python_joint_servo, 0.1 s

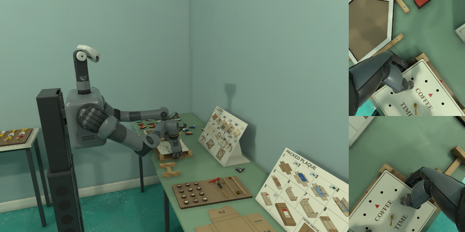R joints 50 -1 -56 63 39 -79 152, 577 166 45, 9 71 -70, 7 -70 -71, 29, tips 17 25 124, 26 73 125, 6 68 124, -15 70 121. L joints 23 42 -18 82 52 -85 104, 600 333 44, 8 -71 -70, -8 -71 70, 29, tips 17 -24 124, 26 -72 125, 6 -67 124, -15 -70 121. Torso joints 706. Base. Camera 93 -1359 830, 28 90 -32, 95 -30 -2
right.servo_j([0.879, -0.014, -0.974, 1.105, 0.688, -1.387, 2.655])
right.gripper.move(0.029)
right.move_thumb(0.017, 0.025, 0.124)
right.move_index(0.026, 0.073, 0.125)
right.move_middle(0.006, 0.068, 0.124)
right.move_ring(-0.015, 0.070, 0.121)
left.servo_j([0.397, 0.732, -0.312, 1.426, 0.915, -1.481, 1.812])
left.gripper.move(0.029)
left.move_thumb(0.017, -0.024, 0.124)
left.move_index(0.026, -0.072, 0.125)
left.move_middle(0.006, -0.067, 0.124)
left.move_ring(-0.015, -0.070, 0.121)
torso.move(0.706)
base.move(0.000, 0.000, 0.000)

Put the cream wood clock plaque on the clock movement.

right.servo_j([0.880, -0.015, -0.974, 1.101, 0.689, -1.385, 2.653])
right.gripper.move(0.030)
right.move_thumb(0.017, 0.024, 0.124)
right.move_index(0.026, 0.070, 0.125)
right.move_middle(0.006, 0.070, 0.125)
left.servo_j([0.398, 0.731, -0.313, 1.421, 0.916, -1.479, 1.810])
left.move_index(0.026, -0.070, 0.125)
left.move_middle(0.006, -0.071, 0.125)
